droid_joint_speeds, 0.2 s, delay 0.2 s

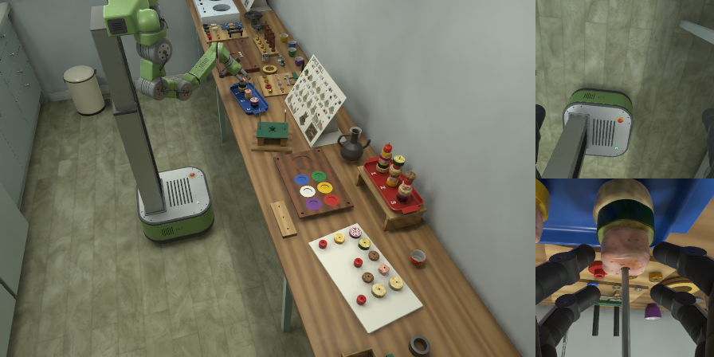R joints -40 -18 65 63 14 -92 -40, 523 100 945, 55 16 -82, -29 96 0, 42, tips 18 -29 146, 18 29 147, -18 29 146, -18 -29 146. L joints 89 29 69 1 137 124 -126, 95 750 1008, 0 0 -100, 100 10 0, 126, tips 18 74 147, 18 -74 147, -18 -74 147, -18 74 147. Torso joints 746. Base. Camera 107 -1845 2141, 19 68 -71, 96 -27 0

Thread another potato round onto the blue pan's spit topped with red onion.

[-0.07, -0.89, 0.50, 0.75, 0.13, -0.52, 0.32, 0.53, 0.000, -0.030, 0.000, 0.000, 0.025, 0.000, 0.000, 0.030, 0.000, 0.000, -0.030, 0.000, 0.00, 0.00, 0.00, 0.00, 0.00, 0.00, 0.00, 0.00, 0.000, 0.000, 0.000, 0.000, 0.000, 0.000, 0.000, 0.000, 0.000, 0.000, 0.000, 0.000, 0.000, 0.000, 0.000, 0.00]
